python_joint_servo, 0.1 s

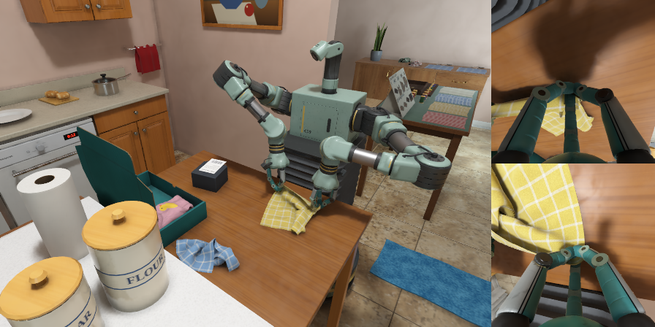R joints 123 14 -129 133 -114 47 47, 366 -26 41, 15 20 -97, -49 -84 -25, 0, tips 0 -4 146, 5 3 149, -6 8 149. L joints 89 44 -89 133 -126 106 156, 369 156 39, 3 -6 -100, -16 98 -7, 0, tips 0 5 147, 6 -1 144, -6 -10 145. Torso joints 253. Base. Camera 1215 463 710, -69 -53 -50, -61 80 -1
right.servo_j([2.139, 0.243, -2.254, 2.326, -1.981, 0.816, 0.818])
right.gripper.move(0.000)
right.move_thumb(0.000, -0.004, 0.146)
right.move_index(0.005, 0.003, 0.149)
right.move_middle(-0.006, 0.008, 0.149)
left.servo_j([1.549, 0.766, -1.551, 2.328, -2.198, 1.843, 2.717])
left.gripper.move(0.000)
left.move_thumb(0.000, 0.005, 0.147)
left.move_index(0.006, -0.001, 0.144)
left.move_middle(-0.006, -0.010, 0.145)
torso.move(0.253)
base.move(0.000, 0.000, 0.000)

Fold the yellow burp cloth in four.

right.servo_j([2.136, 0.241, -2.254, 2.328, -1.986, 0.818, 0.824])
right.gripper.move(0.052)
right.move_thumb(0.000, 0.026, 0.123)
right.move_index(-0.034, -0.020, 0.108)
right.move_middle(0.031, -0.018, 0.110)
left.servo_j([1.544, 0.768, -1.548, 2.328, -2.191, 1.840, 2.714])
left.gripper.move(0.036)
left.move_thumb(0.000, -0.024, 0.124)
left.move_index(-0.024, 0.014, 0.115)
left.move_middle(0.024, 0.013, 0.116)
